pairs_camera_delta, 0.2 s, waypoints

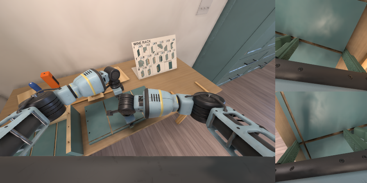R -64 161 569, -8 51 85, -43 -79 44, 110. L -129 58 650, 8 76 64, -43 -55 71, 110. Base. Head 0 50. Camera 563, 0 -64 -77

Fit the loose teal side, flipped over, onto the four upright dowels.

R: position x=-6 y=-23 z=+0 rotation rx=+4.1 ry=-1.2 rz=+1.7 grip=-1 | L: position x=+13 y=+5 z=-18 rotation rx=-3.3 ry=+1.8 rz=-0.5 | base forward=+0 left=+0 turn_left=+0.0
